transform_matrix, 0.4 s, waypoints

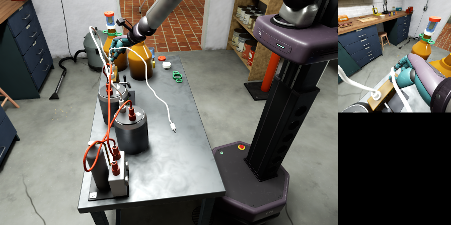R 693 -331 221, 57 14 -81, 25 -97 1, 4, tips 17 34 124, 17 60 125, 6 45 63, -10 43 55, -22 42 51. Base. Camera 754 671 726, -24 -72 -65, -95 32 0
matrix: 0.780 0.251 0.573 0.693 0.211 -0.968 0.137 -0.331 0.589 0.014 -0.808 0.221; gripper: 0.004; thumb: 0.017 0.034 0.124; index: 0.017 0.060 0.125; middle: 0.006 0.045 0.063; ring: -0.010 0.043 0.055; little: -0.022 0.042 0.051
base: 0.000 0.000 0.000

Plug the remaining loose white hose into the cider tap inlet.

matrix: 0.774 0.251 0.581 0.691 0.208 -0.968 0.141 -0.330 0.598 0.012 -0.801 0.215; gripper: 0.000; thumb: 0.020 0.065 0.109; index: 0.022 0.028 0.108; middle: 0.006 0.045 0.062
base: 0.000 0.000 0.001
